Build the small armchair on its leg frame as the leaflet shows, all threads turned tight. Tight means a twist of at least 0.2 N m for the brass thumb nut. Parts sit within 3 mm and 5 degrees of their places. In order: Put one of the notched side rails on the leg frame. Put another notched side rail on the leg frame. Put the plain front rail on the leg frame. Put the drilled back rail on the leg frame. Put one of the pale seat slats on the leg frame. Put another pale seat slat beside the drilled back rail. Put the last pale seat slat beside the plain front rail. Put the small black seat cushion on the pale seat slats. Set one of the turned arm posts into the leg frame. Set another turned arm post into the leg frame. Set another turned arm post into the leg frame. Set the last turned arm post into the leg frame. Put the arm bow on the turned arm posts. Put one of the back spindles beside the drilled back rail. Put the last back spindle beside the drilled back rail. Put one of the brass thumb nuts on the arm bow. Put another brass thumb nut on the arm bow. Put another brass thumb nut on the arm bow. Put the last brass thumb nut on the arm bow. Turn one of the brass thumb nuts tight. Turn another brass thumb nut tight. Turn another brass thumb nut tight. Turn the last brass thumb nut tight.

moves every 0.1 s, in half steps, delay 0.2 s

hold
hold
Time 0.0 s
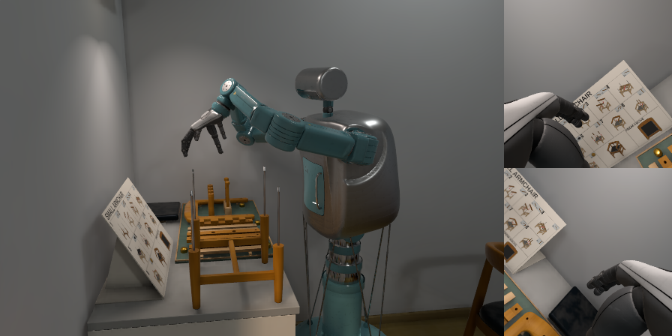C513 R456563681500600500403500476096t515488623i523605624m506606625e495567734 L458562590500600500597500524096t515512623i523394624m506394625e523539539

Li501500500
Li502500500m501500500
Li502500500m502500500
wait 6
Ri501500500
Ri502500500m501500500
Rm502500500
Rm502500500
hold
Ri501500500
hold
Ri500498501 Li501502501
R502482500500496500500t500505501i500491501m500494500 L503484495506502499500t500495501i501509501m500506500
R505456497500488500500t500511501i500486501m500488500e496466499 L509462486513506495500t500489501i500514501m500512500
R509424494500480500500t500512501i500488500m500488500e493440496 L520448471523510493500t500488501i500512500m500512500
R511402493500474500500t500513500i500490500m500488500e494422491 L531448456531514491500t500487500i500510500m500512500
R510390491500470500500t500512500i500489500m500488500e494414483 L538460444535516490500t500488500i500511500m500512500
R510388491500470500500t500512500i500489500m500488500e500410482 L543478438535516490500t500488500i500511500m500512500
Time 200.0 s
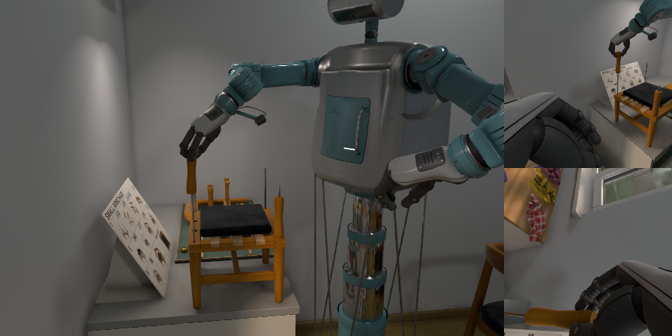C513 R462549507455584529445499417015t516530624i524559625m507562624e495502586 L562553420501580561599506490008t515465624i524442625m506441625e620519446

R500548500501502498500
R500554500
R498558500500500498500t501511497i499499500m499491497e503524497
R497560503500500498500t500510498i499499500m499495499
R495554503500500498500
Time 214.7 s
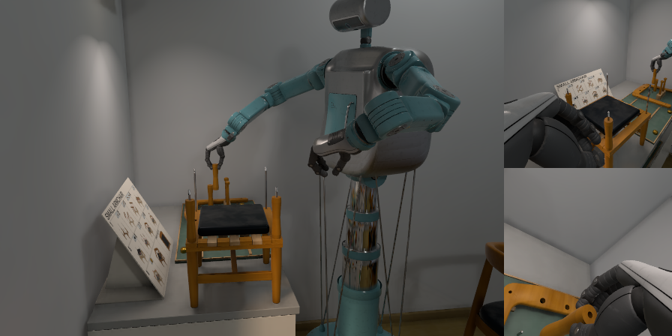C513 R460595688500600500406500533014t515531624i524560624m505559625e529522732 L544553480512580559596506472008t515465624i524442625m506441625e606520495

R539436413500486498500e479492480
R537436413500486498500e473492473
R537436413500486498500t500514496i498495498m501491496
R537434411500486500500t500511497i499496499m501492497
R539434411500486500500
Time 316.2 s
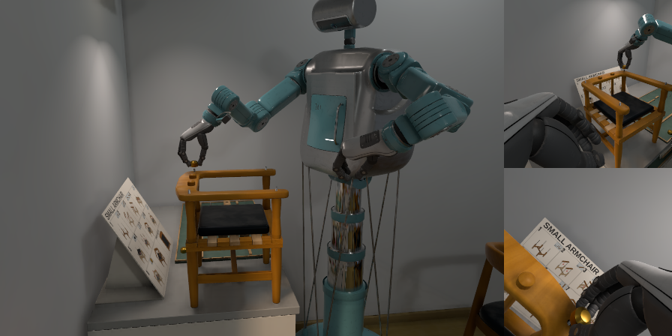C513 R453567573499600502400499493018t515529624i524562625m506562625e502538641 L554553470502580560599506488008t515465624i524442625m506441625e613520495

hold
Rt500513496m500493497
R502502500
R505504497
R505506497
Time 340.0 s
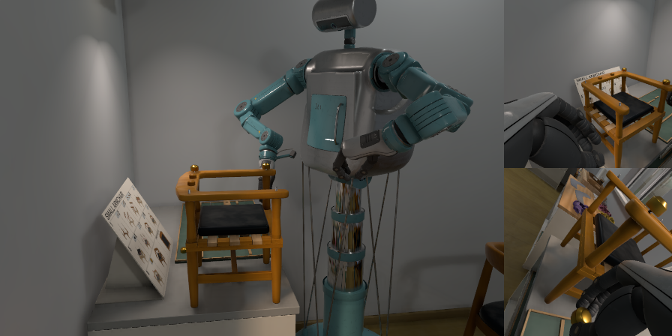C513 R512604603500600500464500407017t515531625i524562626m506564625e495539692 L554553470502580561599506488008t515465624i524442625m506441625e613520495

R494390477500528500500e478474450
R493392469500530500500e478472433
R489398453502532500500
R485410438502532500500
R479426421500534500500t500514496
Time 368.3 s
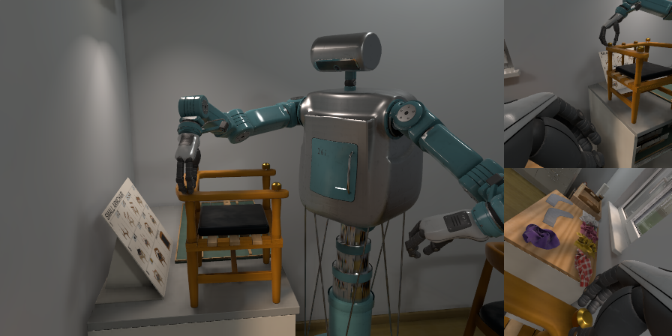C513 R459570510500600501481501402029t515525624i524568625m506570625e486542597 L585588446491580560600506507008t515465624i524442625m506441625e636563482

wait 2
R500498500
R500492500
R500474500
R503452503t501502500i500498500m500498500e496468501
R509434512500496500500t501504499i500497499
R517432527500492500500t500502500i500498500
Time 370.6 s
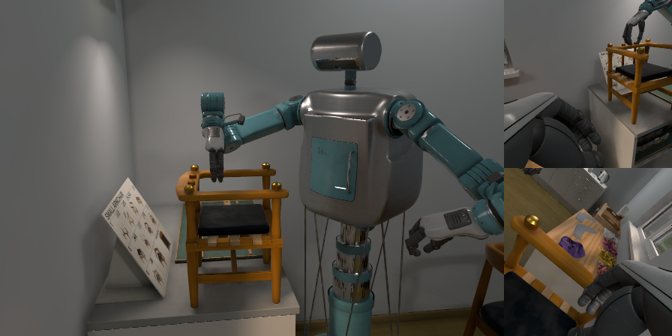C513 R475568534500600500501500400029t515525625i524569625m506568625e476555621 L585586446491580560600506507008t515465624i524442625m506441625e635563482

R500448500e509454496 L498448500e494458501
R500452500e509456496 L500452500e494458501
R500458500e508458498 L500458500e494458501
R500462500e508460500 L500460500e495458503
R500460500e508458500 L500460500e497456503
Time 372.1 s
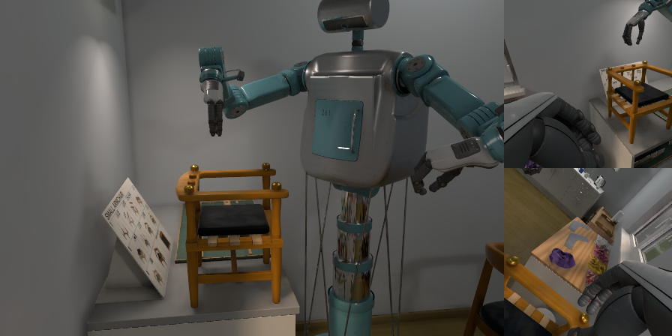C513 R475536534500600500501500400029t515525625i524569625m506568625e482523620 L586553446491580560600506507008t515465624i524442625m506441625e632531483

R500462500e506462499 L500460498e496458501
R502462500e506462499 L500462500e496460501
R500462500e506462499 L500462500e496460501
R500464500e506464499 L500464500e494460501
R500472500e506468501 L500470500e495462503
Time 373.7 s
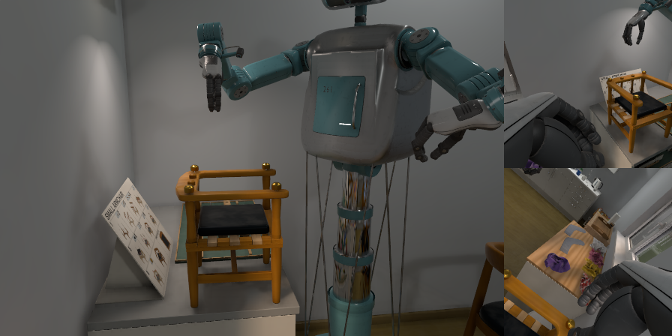C513 R475520535500600500500500400029t515525625i524569625m506568625e485507619 L585538446491580560600506506008t515465624i524442625m506441625e629512483

B511536446
B512542437
B514546431
B515548427
B515548427
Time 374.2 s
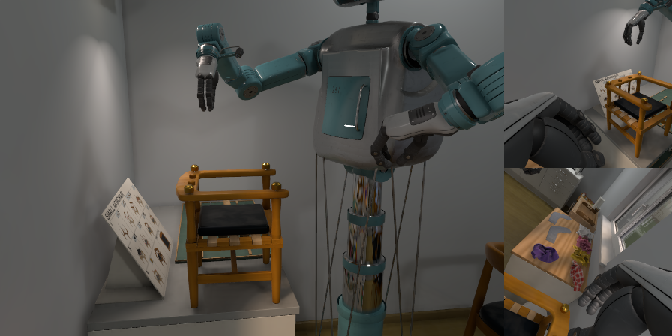C513 R469520540500600500481500402029t515525625i524569625m506568625e495507621 L560538432503580560599506487008t515465624i524442625m506441625e613512463

B514547429
B513544434
B512539441
B510532451
B507524463
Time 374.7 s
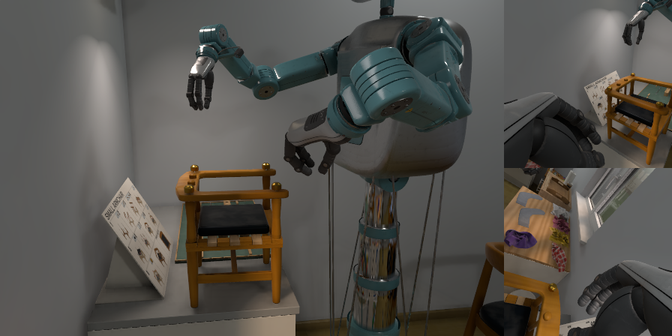C513 R464520549500600500455500410029t515525625i524569625m506568625e510507621 L522538420519579558592506461008t515465624i524442625m506441625e582512436

B504516476
B501507489
hold
hold
hold
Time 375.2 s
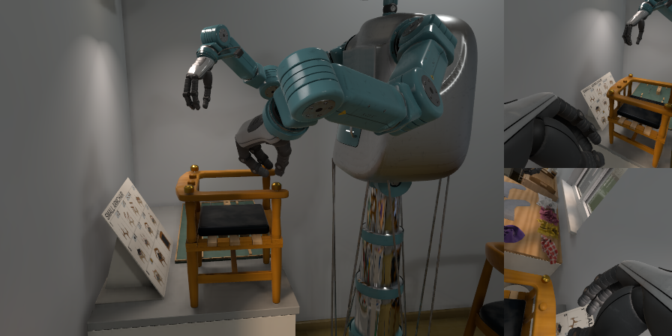C513 R462520553501600500446500416029t515525625i524569625m506568625e517507619 L507538419525579555587506452008t515465624i524442625m506441625e565512427

hold
hold
hold
hold
hold
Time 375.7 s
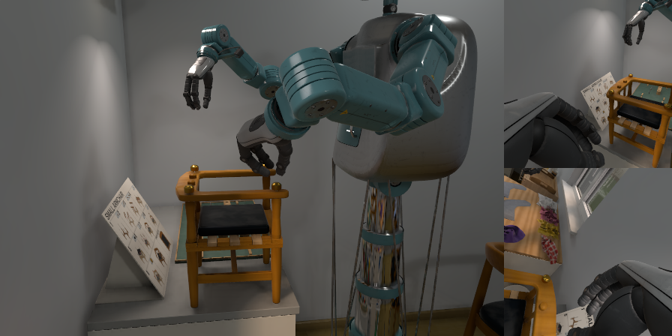C513 R462520553500600500447500415029t515525625i524569625m506568625e517507619 L508538419525580555587506452008t515465624i524442625m506441625e565512427

hold
R499482502500502500500 L499476504t500502500i500498500m500498500e509494494
R496474509500506500500 L495458515496500501500t500508500i500492500m500492500e520492487
R492514520500512500500 L487476550488500501500t500510500i500490500m500491500e540510486
R487568532500520500500 L481510587482500500500m500493500e548532493
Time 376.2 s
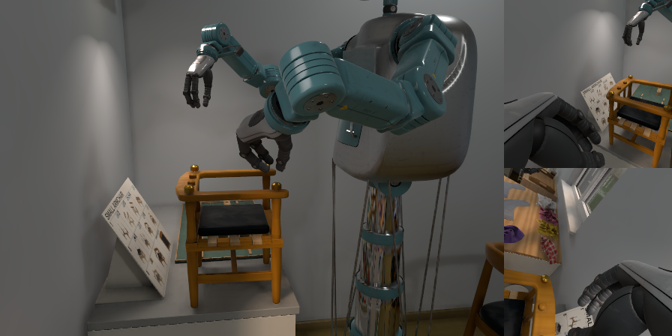C513 R462518554500600500446500416029t515525625i524569625m506568625e517506619 L507535420524580555587506452010t515466624i524441625m506440625e566512427

R482600537500524500500 L478530608480502501500e540542505
R482604537500524500500 L475534611480500503500
R484604535500524500500 L474536609478500503500
R484602535500524502500 L474538607478500501500
R484602535500522502500 L474536607478500501500
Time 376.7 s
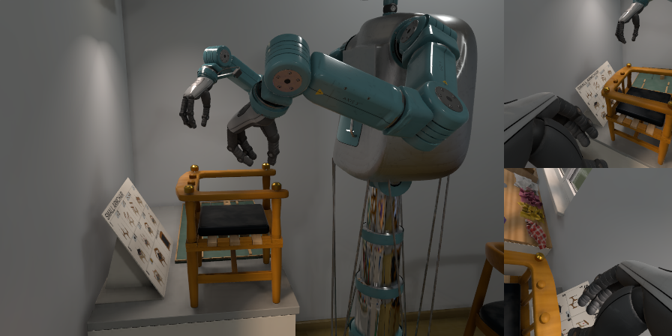C513 R458538562501600500431501427029t515525625i524569625m506568625e521515625 L502539443524589540587498451028t515475624i524431625m506432625e575518426

R484600537500522500500 L474536607478500503500
R487584530500520500500 L476536606478502503500
R491564521500514500500 L476536606478502501500
R495536512500508502500 L476538606478500501500
L474538607476500504500
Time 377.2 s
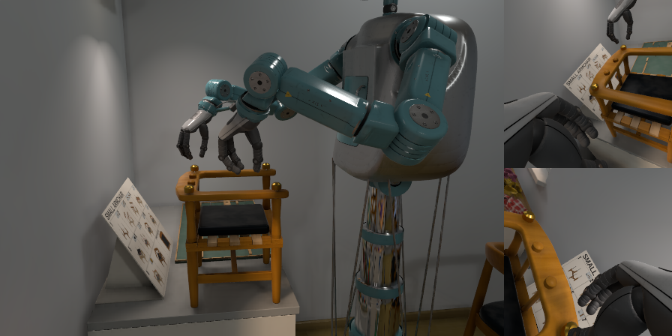C513 R454562571501600500418500442029t515525625i524569625m506568625e529526629 L495549470524595520587488451028t515475624i524431625m506432625e570526433

L476538606476500504500
L476536606478502503500
L476538606478502501500
L476540600478500501500
L482544572484500502500
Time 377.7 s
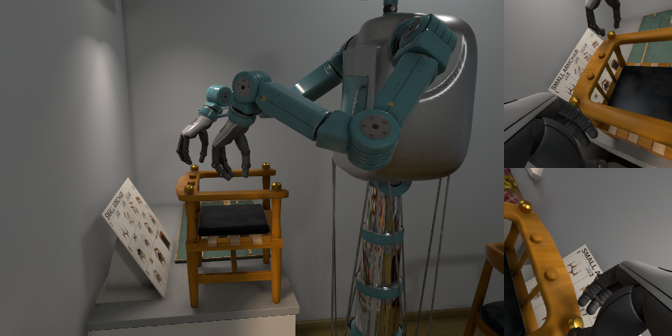C513 R454565572500600500417500444029t515525625i524569625m506568625e530528629 L489559497522597499586480454028t515475624i524431625m506432625e557531447

L491546541492500502500
L497532515
hold
hold
L500500500
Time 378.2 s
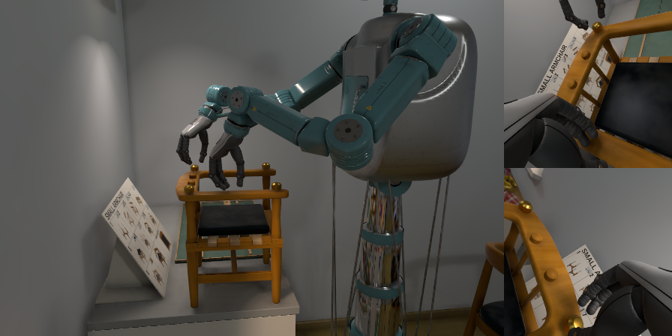C513 R454565571500600500417500444029t515525625i524569625m506568625e530528629 L486569510522597489587476456028t515475624i524431625m506432625e550535461

hold
L500506498
L500518498
L500524500
L500524502
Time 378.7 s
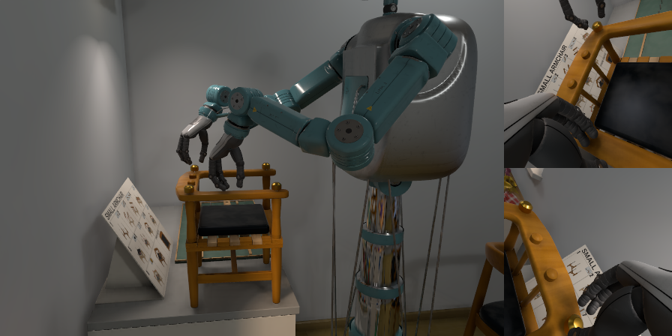C513 R454565571500600500417500444029t515525625i524569625m506568625e530528629 L485569510522597489587476456028t515475624i524431625m506432625e550535460

L504526499
L505526497i501496502m501497501
Li501494503m501495502
Li501493503m501494502
Li502491503m500493502
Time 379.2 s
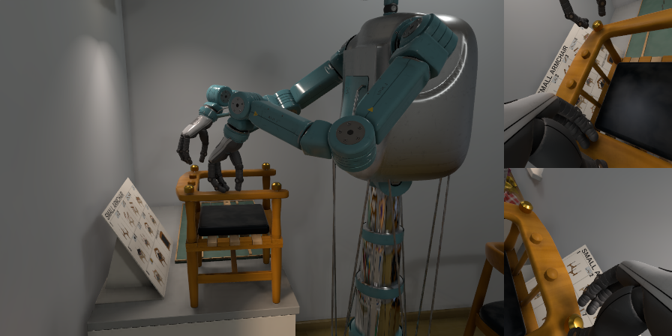C513 R454565572500600500417500444029t515525625i524569625m506568625e530528629 L484571511519598490587478456024t515475624i523437624m506435624e551536461

Li502490503m500493502
Li502489503m500493503
R499502496 L507526496i502488503m500493503
R505512485 L507530496i502487503
R512522474501500498500 Li502486503m500493503
R511526475 Li503485503
R507524486 Li503484503m501492503
R513516503 Li503483503
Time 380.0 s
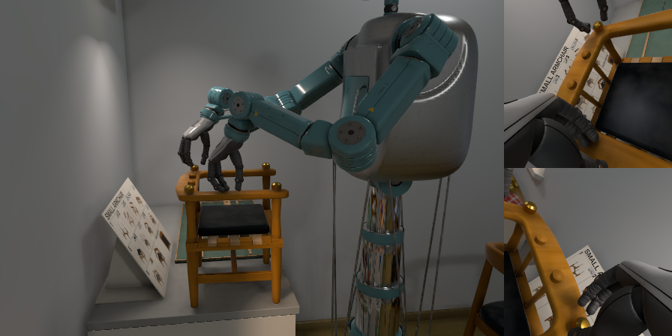C513 R456567569500600500417500444029t515525625i524569625m506568625e530529627 L485571511519598491587479456025t515475624i523436624m506433624e551536461

R516508517 Li503482503m500491503
R496504528 Li503481503
R472504531 Li503481503m500491504
R465502541m500498499 Li503480502
R470502548m499495499
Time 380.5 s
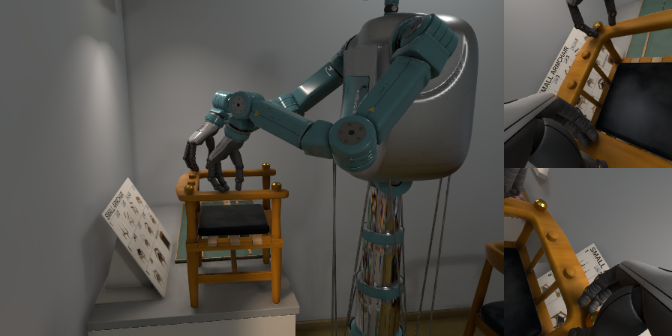C513 R459570570500600500417500444030t515525625i524569625m506571626e533531629 L485571511519598491587479456026t515475624i523435625m506432625e551536461

R483502549m499493498 Li503480502
R489502542i499494499m500494499 L507530496i504479502
R477504497i498489499m500499500
R465502449500500500500i499488498m500501500 Li504479502m500491503
R482500434i499492498 L505530497i504479502m500492503
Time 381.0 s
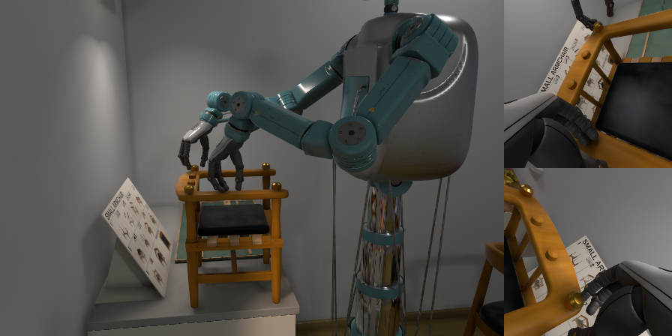C513 R454570579500600500417501444032t515525625i525576626m506567625e532529633 L485571511519598490587479456027t515475624i523434625m506432625e551536460

R506500449i500499500
R512502454t503504499i500503500
R506502455t505507499i501504501 Li503479502
R525502486t504508499 Lm501493503
R547504526t501503499
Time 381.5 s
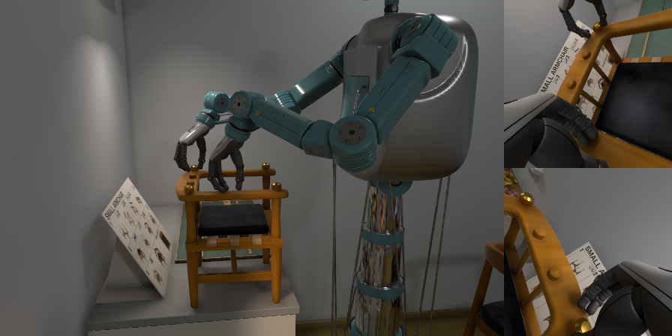C513 R452570568500600501417501444032t513520625i523566625m506568625e529528624 L485571511519598490587479456029t515475624i524432625m506431625e551536460

R524504548t499500500
R483502543 L504530499
R465502541 Lm500494503
R468504547m499494499 Lm500495503
R483504549m499493498 L504530499
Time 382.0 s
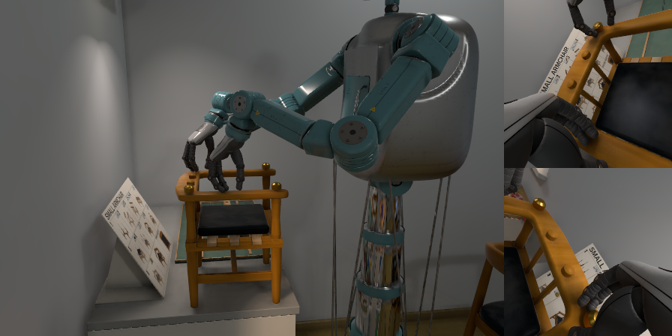C513 R458570571500600500418500443030t515526624i524568625m507574626e533531629 L485570510518598491587479456030t515475624i524431625m507430626e551536460

R487504542i498495499m500494498
R477504497i497489498m500499500 Lm500495502
R465502449i498488498m500501501
R482500434i499493499
R506502447i500499500 Li503481502
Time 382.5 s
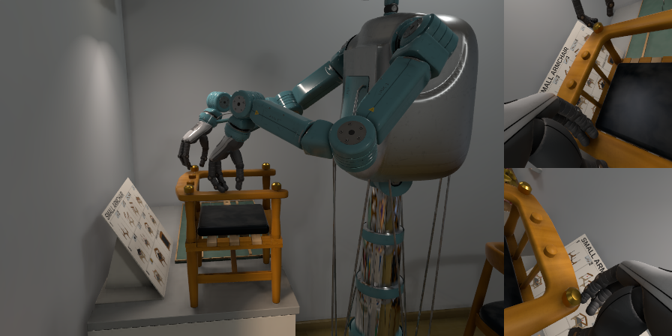C513 R452570579500600500417500444028t515525624i524571626m506566624e532529631 L485570511519598490587479456029t515475624i524431625m506431626e551536460

R511502452t504503500i501503501
R506502455t506507500
R523502486t504508499e510508518 L503530497m501496501
R547504526t501503500
R525504545
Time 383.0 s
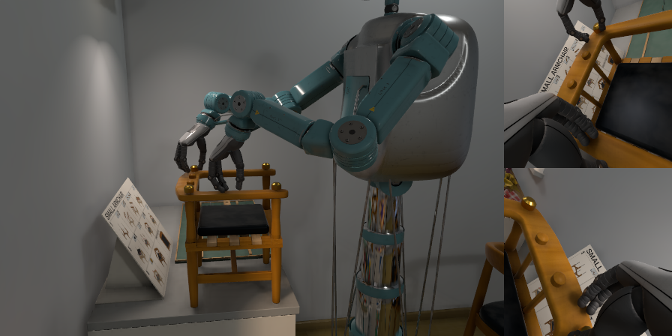C513 R453570566500600500417500444030t515523625i524567625m506568625e529529622 L485570511519598491587479456029t515475624i524431626m506430626e551536460

R485502543t499499500 Lm500497501
R465504541 Li503482501
R468504549m499494498 L503530497
R482502547m499493497 Lm500498501
R487502542m500494498 Lm500498501
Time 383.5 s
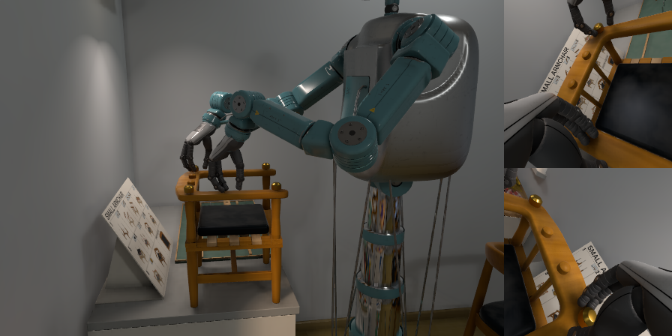C513 R456570573500600500418500443031t516526624i524568626m507574627e532530631 L485570510519598491587479456030t515475624i524431626m507430626e551536460

R477504497i498490498m500499500
R465502449i498489498m500501501 Li502482501m500499500
R482502434i499493498
R506502449i500499500
R511502452i500502501
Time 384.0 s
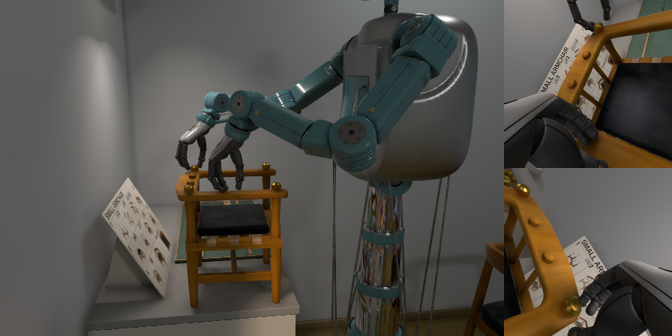C513 R451570575500600500417500444027t515525624i524568625m506567625e529528628 L485570511519598491587479456029t515475624i524431626m506430626e551536460

R507500453t506508500
R525500486t505509499i500502500 Li503483501m500500501
R547502526t502504499
R525504545t499500500 L505530497
R485502541 Li503484502m500500501
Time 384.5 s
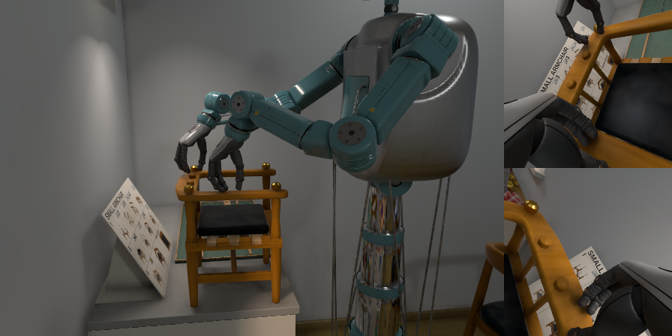C513 R454570565500600501417500444027t516526625i523568625m506568625e530529624 L485570511519598491587479456029t515475624i524431625m507431625e551536460

R466504539
R468504547m499495498
R483504549m499493498 L506530499
R489502542 Li502484503
R479504497i499490499m500499500 Lm500498501
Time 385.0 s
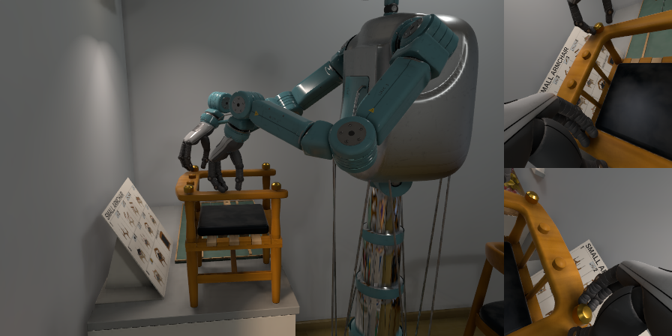C513 R454570575500600500418500443031t515526625i524573626m507571626e532529631 L485571511519598491587479456028t515475624i524431625m506433625e551536460

R465502449i499489499m500501500 Lm500497501
R482500434i499493499 Lm500497500
R506500447i500499500
R513502452i500502500
R508502455t506507499
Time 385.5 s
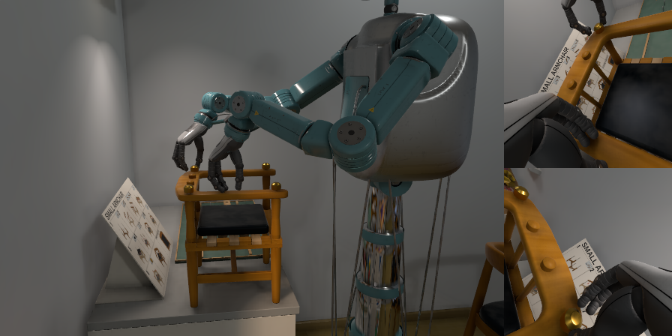C513 R450570573500600501417501444030t512522625i523566625m506568625e529528626 L484570511519598491587479456028t515475624i524432625m506432626e551536461

R525502486t504508498i500502500
R547502524t501503499
R525504545t499500500
R485502543 Li502482502m501500500
R465504541t499499501 Lm500501500
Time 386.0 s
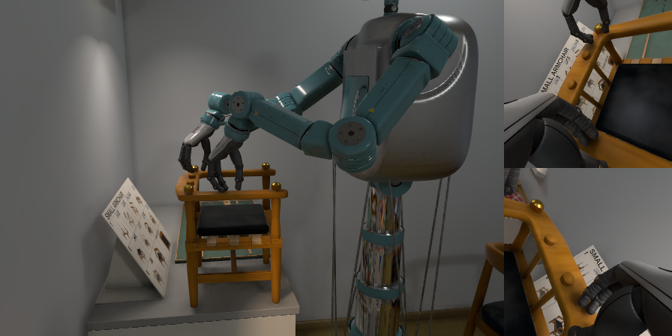C513 R458570568500600501417500444026t516527624i523568625m506568625e532531627 L484570511519598491587480456029t515475624i524432626m506430625e551536460

R468504547
R485504549m499493498
R489502542m500495499 Lm500501500
R477504497i499489499m500499500
R465502449i499488499m500501501
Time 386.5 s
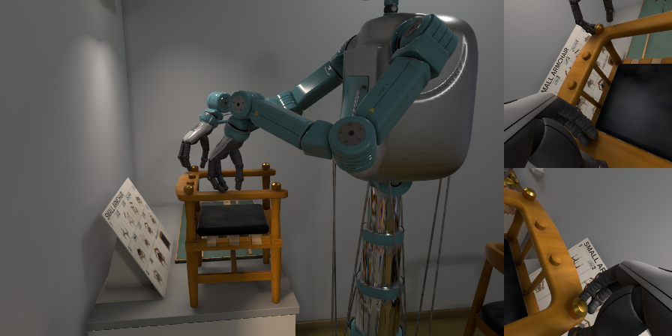C513 R454570577500600500417500444033t515525625i525577626m506569625e532529632 L485570511519598491587480456029t515475624i524432626m506431625e551536460

R482500434i499493499 Li503482501
R506500447i500499499 Li504482501
R513502452t504503499i500502500 L507530496
R505500453t506507499i501503501
R509500475t504508499
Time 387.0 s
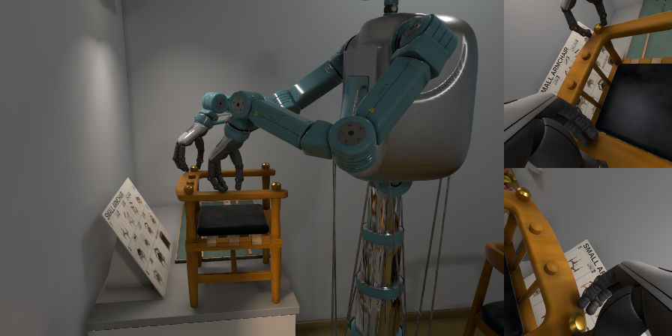C513 R451571571501600501417501444032t510520625i523565625m506568626e529528625 L484571511519598491587479456028t515475624i524432625m506432625e551536460

R519502502t501503499i500501500e509506520
R515504513t499500500 Li503483502m500499500
hold
R498502499
Rt500499500 Li503483503
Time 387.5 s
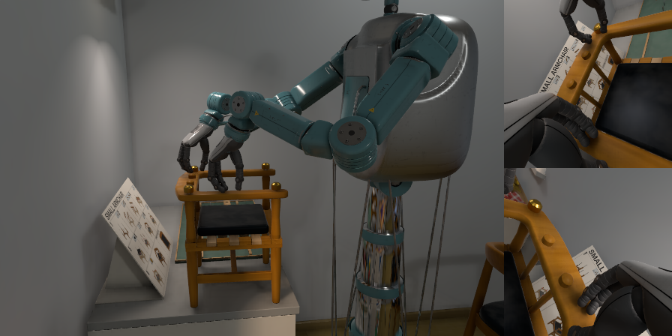C513 R455571566500600500417500444027t516527624i524568625m506568626e530530625 L485571511519598491587479456029t515475624i524431625m507432625e551536460

hold
hold
hold
R494504499 L507532496
R494506499 Li502482501
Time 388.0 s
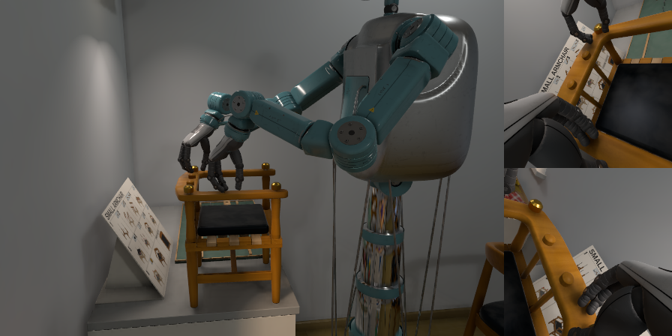C513 R456570566500600500417500444028t515525624i524568625m506568626e530530625 L485570511519598491587479456029t515475624i524432626m507431625e551536460

R494504499
hold
hold
hold
R515500513 Li503483502
R527500527
